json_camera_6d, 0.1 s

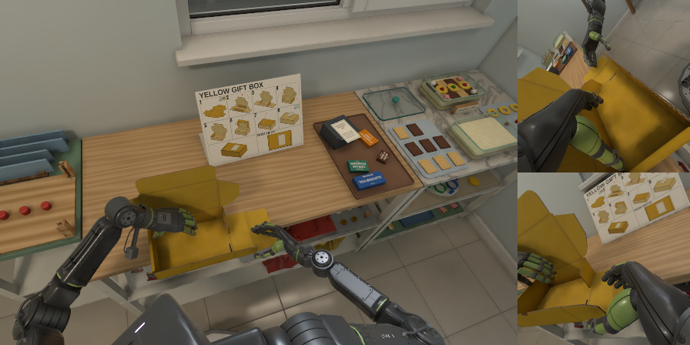R -7 229 973, -93 27 25, -9 -82 56, 73, tips 15 3 124, 21 91 125, 5 91 125, -13 91 121, -28 93 108. L -266 193 935, -12 46 88, -98 9 -18, 96, tips 15 12 123, 21 -106 124, 4 -107 125, -12 -107 122, -28 -104 102. Base. Camera 980, 7 -57 -82
{"right": {"position": [-0.007, 0.229, 0.973], "rotation": [-0.355, -0.499, -0.791, -0.092, -0.823, 0.561], "gripper": 0.073, "thumb": [0.015, 0.003, 0.124], "index": [0.021, 0.091, 0.125], "middle": [0.005, 0.091, 0.125], "ring": [-0.013, 0.091, 0.121], "little": [-0.028, 0.093, 0.108]}, "left": {"position": [-0.266, 0.193, 0.935], "rotation": [0.166, 0.884, -0.438, -0.979, 0.094, -0.181], "gripper": 0.096, "thumb": [0.015, 0.012, 0.123], "index": [0.021, -0.106, 0.124], "middle": [0.004, -0.107, 0.125], "ring": [-0.012, -0.107, 0.122], "little": [-0.028, -0.104, 0.102]}, "base": [0.000, 0.000, 0.000]}

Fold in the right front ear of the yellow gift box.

{"right": {"position": [-0.008, 0.230, 0.973], "rotation": [-0.355, -0.499, -0.790, -0.093, -0.822, 0.561], "gripper": 0.073, "thumb": [0.014, 0.003, 0.124], "index": [0.021, 0.091, 0.125], "middle": [0.004, 0.091, 0.125], "ring": [-0.013, 0.092, 0.121], "little": [-0.028, 0.092, 0.108]}, "left": {"position": [-0.266, 0.213, 0.965], "rotation": [0.167, 0.884, -0.436, -0.979, 0.096, -0.180], "gripper": 0.096, "thumb": [0.015, 0.012, 0.123], "index": [0.021, -0.106, 0.124], "middle": [0.004, -0.106, 0.125], "ring": [-0.012, -0.107, 0.122], "little": [-0.029, -0.104, 0.102]}, "base": [0.000, 0.000, 0.000]}
